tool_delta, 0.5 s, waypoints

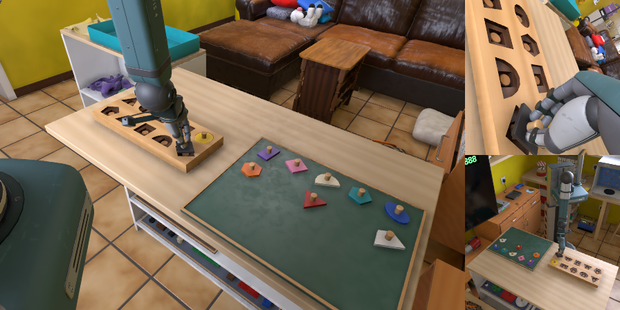R -109 490 634, 21 98 0, 1 0 100, 9, tips 15 36 124, 24 60 125, 6 60 125. Base. Camera 559, 3 64 77, 100 -5 0

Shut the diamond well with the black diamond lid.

R503499515500499500491t500503499i500499500m500498499 B500500500
